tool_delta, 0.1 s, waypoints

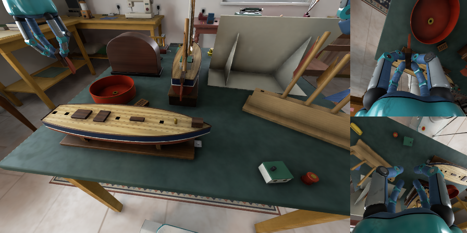R 219 24 162, 0 100 1, -86 -1 52, 34, tips 0 -24 123, 23 0 123, 0 23 123, -23 0 123. L -307 115 365, -1 100 0, 38 0 93, 13, tips 0 12 121, 14 0 122, 0 -15 122, -14 0 121. Base. Head 12 44. Camera 316, 0 70 72, 100 0 0

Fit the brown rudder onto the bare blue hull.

R499478544500500507499t500501499i500500500m500500500r500500500 L500485500500500483487t501476483i462499462m502539460r535499469 B499500499
